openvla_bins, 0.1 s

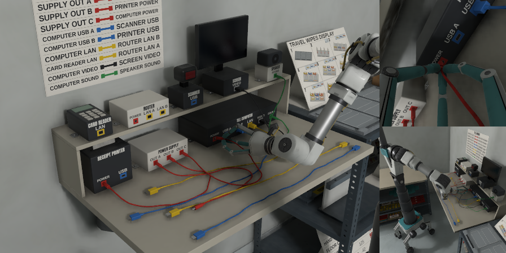R 128 47 1617, -63 -6 78, 19 96 23, 4, tips 0 -11 200, 6 4 200, -6 3 200. Base. Camera 1621, -1 -91 -42

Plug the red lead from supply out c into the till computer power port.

128 129 129 128 128 128 5 128 128 128 128 128 128 128 128 128 128 128 128
